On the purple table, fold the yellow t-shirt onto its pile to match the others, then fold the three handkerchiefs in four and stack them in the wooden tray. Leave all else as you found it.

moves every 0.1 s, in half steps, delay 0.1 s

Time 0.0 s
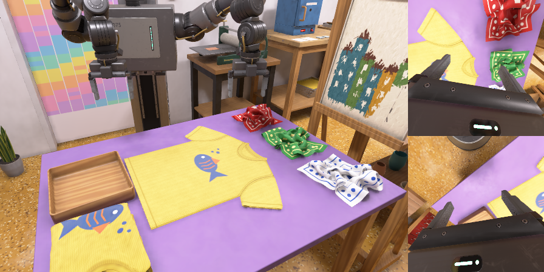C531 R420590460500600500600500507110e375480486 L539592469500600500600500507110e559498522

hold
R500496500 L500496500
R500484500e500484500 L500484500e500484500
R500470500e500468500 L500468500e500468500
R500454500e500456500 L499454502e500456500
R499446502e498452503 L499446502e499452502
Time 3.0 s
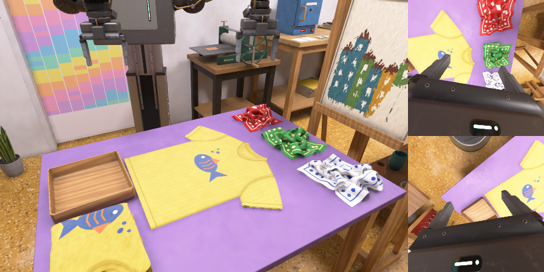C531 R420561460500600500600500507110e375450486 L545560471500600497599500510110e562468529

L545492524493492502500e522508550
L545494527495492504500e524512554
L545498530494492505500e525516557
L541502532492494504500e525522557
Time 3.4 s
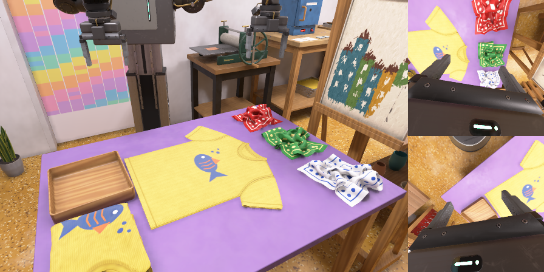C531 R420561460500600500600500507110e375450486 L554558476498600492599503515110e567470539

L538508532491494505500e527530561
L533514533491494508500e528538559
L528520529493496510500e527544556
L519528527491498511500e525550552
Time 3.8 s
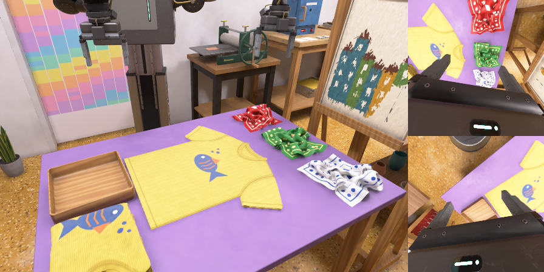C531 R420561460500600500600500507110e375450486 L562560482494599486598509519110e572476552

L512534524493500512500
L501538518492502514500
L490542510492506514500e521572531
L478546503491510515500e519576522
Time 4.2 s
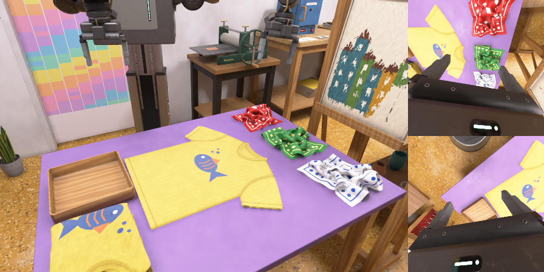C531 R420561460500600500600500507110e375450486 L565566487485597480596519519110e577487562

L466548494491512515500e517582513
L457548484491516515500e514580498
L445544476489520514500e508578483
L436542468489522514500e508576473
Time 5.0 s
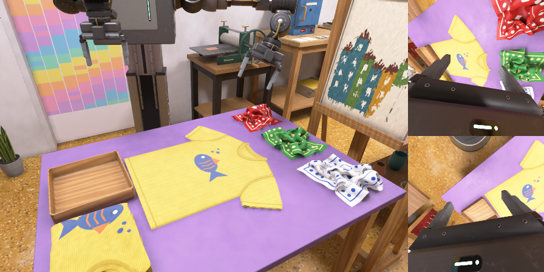C531 R420561460500600500600500507110e375450486 L544584479460588474592538488110e581519557

L411504449486536502500e487532425
L411496449487536500500e483520417
L407494451490536500500e477514412
L398498452494534501500e470504401
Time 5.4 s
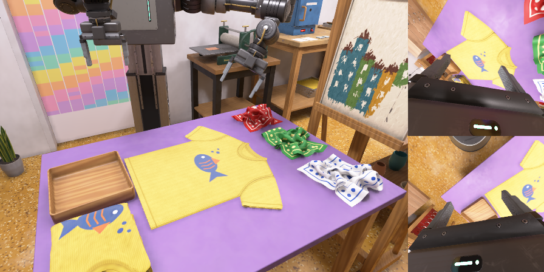C531 R420561460500600500600500507110e375450486 L526585468452585477584538462110e579526541

L390502456500530500500e461494390
L389500460507528498500e450484384
L394498467509526495500e442472382
L404496471509524489500e435458387
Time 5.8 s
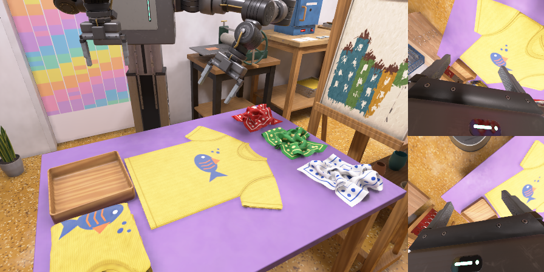C531 R420561460500600500600500507110e375450486 L504585458448585489574538444110e571525519

L418496475508520483500e431444396
L436494478506518479500e430436411
L450490479504516478500e429428425
R499500502 L465488480502512474500e426426436
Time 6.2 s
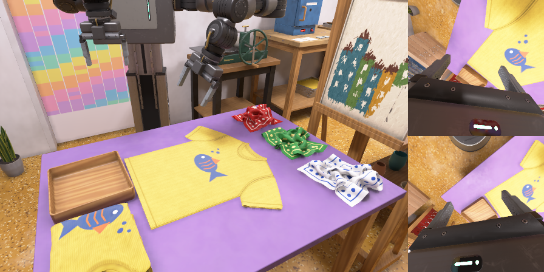C531 R420560460500600500600500507110e375450486 L487585453457590502568534435110e557515498

L479482479501510473500e427426447
L489482479498508473500e433432459
L497482478497506475500e436434468
L503480477497504475500e438434475
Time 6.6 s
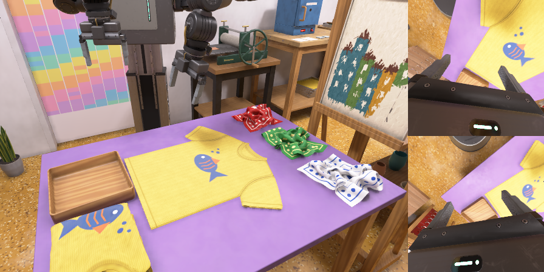C531 R420560460500600500600500507110e375450486 L482582448474596505568522430110e543500486

L507478478495502476500e445440483
L509478482496500479500e453450489
L509480485495500484500e462458494
L511482486495500486500e468466496
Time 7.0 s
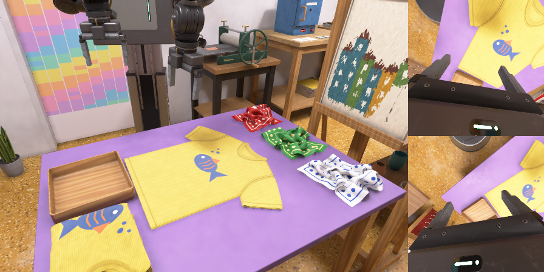C531 R420561460500600500600500507110e375450486 L483578444491600503569509428110e531488482

L510486487497500488500e472472496
L506490492497500490500e478480499
L504494495
L501496498
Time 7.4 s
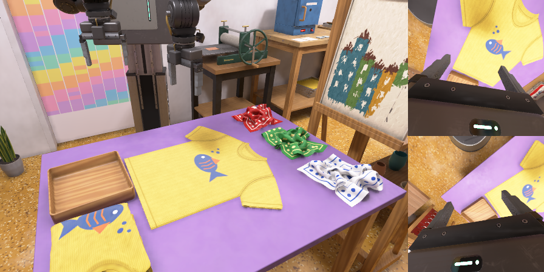C531 R420560460500600500600500507110e375450486 L485575441499600501569501428110e525482481

hold
hold
hold
B501500501
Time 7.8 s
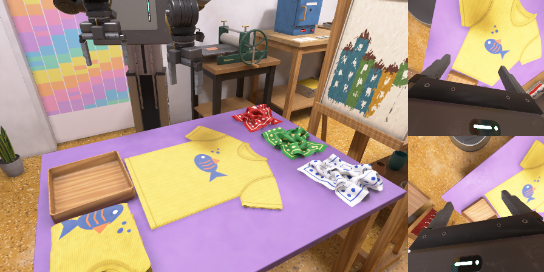C531 R420560460500600500600500507110e375450486 L485574441500600500569500428110e525481482

B506500509
B517500523
L504502498 B529501541
R506504492 B540502555
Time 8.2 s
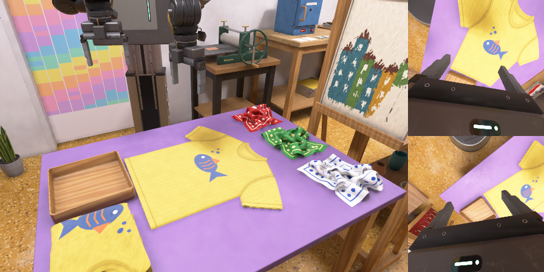C531 R423560458500600499600500510110e378450482 L488573441500600500571500430110e528481482

R509504492 B547503566
L505504496 B552503570
R504500501 L503500502 B552503570
B549503567
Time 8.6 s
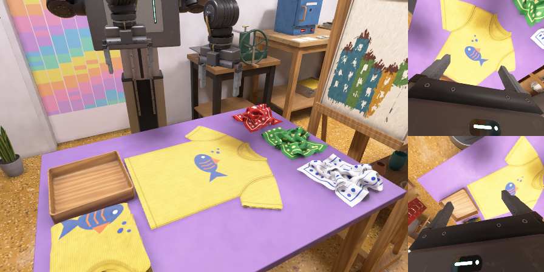C531 R447561441500600500596500527110e398450457 L515574435500600500583500444110e546481484

B543503561
B534502547
R498498503 L499498502 B523501530
L493496502 B511501514
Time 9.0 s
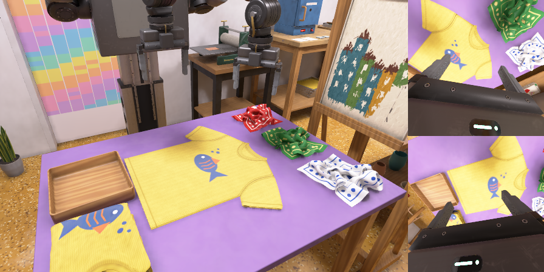C531 R474561430499600500590500544110e421450437 L541575436499600500591501459110e563481490

R489496501 L489496501
hold
hold
hold
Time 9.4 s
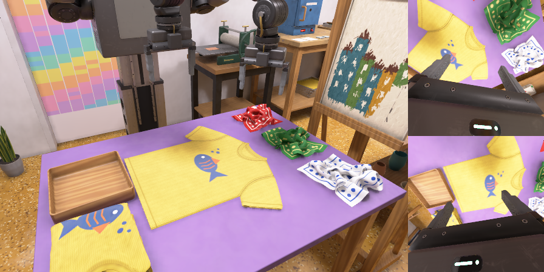C531 R476560429500600500589500546110e425450435 L543574437500600500592500461110e565481490

hold
R503502500
hold
hold
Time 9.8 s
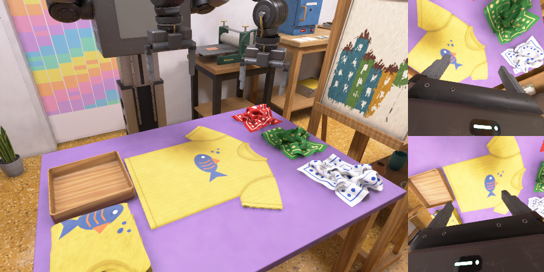C531 R477561428500600500589500546110e425450435 L544575436500600500592500461110e565481490

hold
hold
R500506493500504500500 L502506497500502500500 B500500500
R497512488500510500495 L501510496500504500495
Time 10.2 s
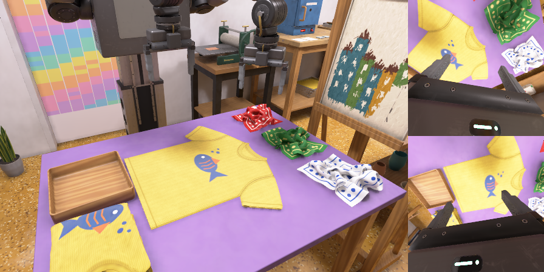C531 R476560429500600500589500546110e425450435 L543574437500600500592500461110e565481490

R495520481500516500500 L500514493500508500500
R492526474500520500490e497526468 L502518491500510500490
R490534467500526500500e491540453 L504526488500512500500
R489540461500532500495e487548447 L504530485500514500495
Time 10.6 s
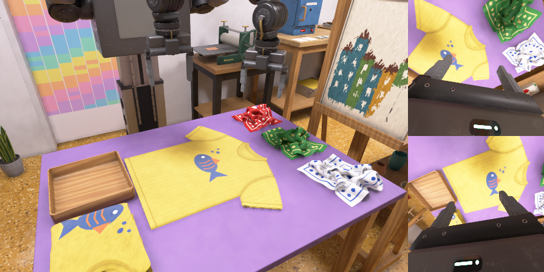C531 R475564425500600500593500537100e425454431 L544577436500600500590500457100e564483489

R489542459500534500500e489550449 L502532484500514500500
R489542459500534500495e486554449 L502530484500514500495
R488542460500534500500e488552453 L503532487500514500500
R489544459500534500495e487554457 L504532485498516499495
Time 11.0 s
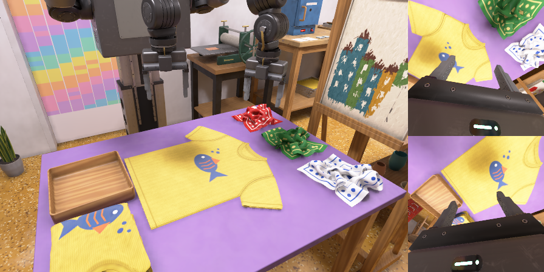C531 R473573417500600500599500514090e422464420 L545583432499600500586501448090e563487485

R489542459498532499500e486558456 L504532485498516499500
R489542459497532500495e485558461 L504534485500514500495
R489542459499534502500e489550469 L504530485500514500500e497528488
R489542459500534500495e489550471 L504532485500516500495e499538489
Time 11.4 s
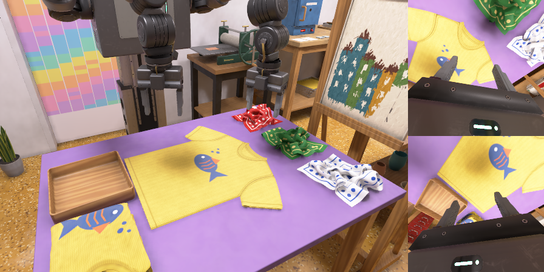C531 R471582408500600500600500490080e419476411 L545590429500600500579500439080e561491482

R488542460500534500500e488546476 L504530485500516500500
R490542460500534500495e488552476 L504532485500514500495
R489542459500534500500e490552477 L504532485498514499500
R489542459498532499495e489552479 L504532485498514499495
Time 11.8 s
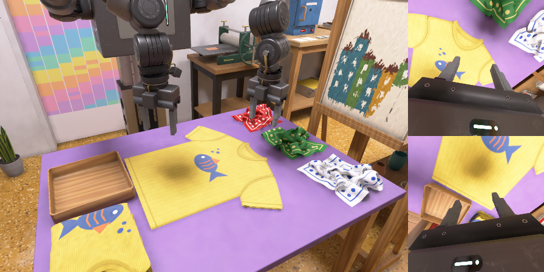C531 R469592399500600501593501463070e417489404 L546598426500600501571501430070e560499478

R489542459498532499500e491548483 L504532485500516500500e494530488
R489544461500534500495e493548487 L503532487500516500495e497536490
R489542459500534500500e493550487 L504532485500514500500e495534491
R489542459499532502495e488556486 L504532485500514500495
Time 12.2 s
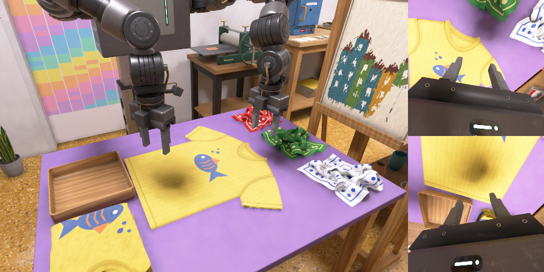C531 R467599391500600500583500444060e415497402 L547604423500600500564500423060e558504476

R489542459497534500500 L502532484500514500500
R489542461498534499495 L502530484498516499495
R489542461500534500500 L503532487498516499500
R490540460500532500497 L505530486498514499497
